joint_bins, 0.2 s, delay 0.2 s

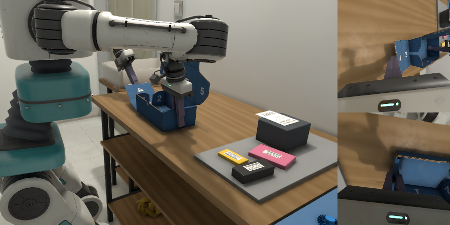R joints 88 29 -103 108 -106 73 -102, 442 -75 806, 17 6 -98, -8 100 4, 9. L joints 3 66 -5 115 92 -72 31, 411 274 846, 22 -54 -81, 7 -82 57, 0. Torso joints 320. Base. Camera -17 -884 1189, 43 83 -35, 89 -45 3

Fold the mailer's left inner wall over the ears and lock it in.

128 128 128 128 128 128 128 1 149 122 118 137 124 120 147 81 128 128 128 128
